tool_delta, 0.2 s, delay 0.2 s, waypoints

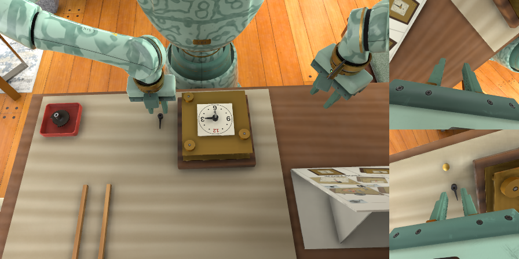R -116 649 380, 0 100 0, 100 0 1, 28. L 293 574 365, -1 100 -1, -52 0 85, 36. Base. Camera 706, -2 90 44, 100 3 0

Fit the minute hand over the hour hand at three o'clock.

R501500515500500500500 L499500499500500500500 B500500500
